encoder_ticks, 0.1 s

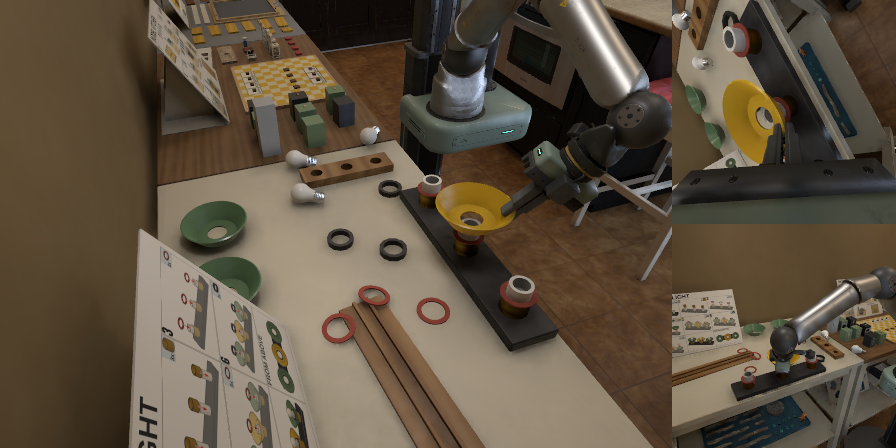R joints 18 43 15 77 -43 82 38, 583 -211 940, -30 -51 -81, 40 70 -59, 2. Torso joints 455. Base. Camera 1055 -657 1424, -73 21 -65, 30 95 -3
2255,2537,2217,2921,1561,2984,2482,2,455,0,0,2048

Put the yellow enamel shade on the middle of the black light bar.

2253,2541,2215,2923,1559,2980,2487,0,455,0,0,2048
